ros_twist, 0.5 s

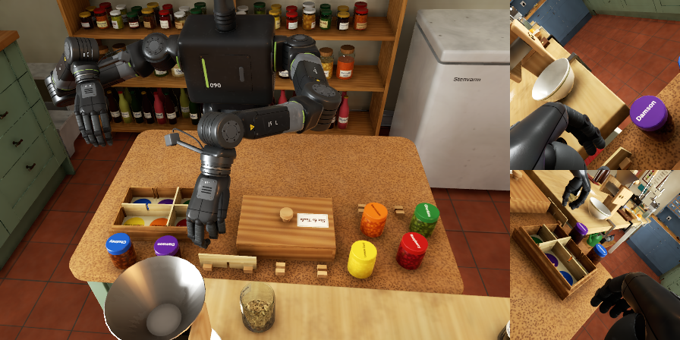R 420 -271 997, 13 5 -99, 92 38 14, 60, tips 14 9 124, 21 84 125, 4 84 125, -13 85 122, -28 87 109. L 697 46 957, -1 1 -100, -98 18 1, 19, tips 15 -30 125, 23 -64 125, 7 -64 125, -10 -40 66, -21 -39 60. Base. Camera 1209 225 1590, -75 -10 -66, -11 99 -3

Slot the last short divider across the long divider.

right_twist: {linear: {x: 0.000, y: 0.000, z: 0.000}, angular: {x: 0.00, y: 0.00, z: 0.00}}
right_gripper: {position: 0.060}
right_thumb: {thumb_x: 0.000, thumb_y: 0.000, thumb_z: 0.000}
right_index: {index_x: 0.000, index_y: 0.000, index_z: 0.000}
right_middle: {middle_x: 0.000, middle_y: 0.000, middle_z: 0.000}
right_ring: {ring_x: 0.000, ring_y: 0.000, ring_z: 0.000}
right_little: {little_x: 0.000, little_y: 0.000, little_z: 0.000}
left_twist: {linear: {x: 0.025, y: 0.028, z: -0.043}, angular: {x: 0.00, y: 0.04, z: 0.29}}
left_gripper: {position: 0.019}
left_thumb: {thumb_x: 0.000, thumb_y: 0.000, thumb_z: 0.000}
left_index: {index_x: 0.000, index_y: 0.000, index_z: 0.000}
left_middle: {middle_x: 0.000, middle_y: 0.000, middle_z: 0.000}
left_ring: {ring_x: 0.000, ring_y: 0.000, ring_z: 0.000}
left_little: {little_x: 0.000, little_y: 0.000, little_z: 0.000}
cmd_vel: {linear: {x: 0.000, y: 0.000}, angular: {z: 0.000}}
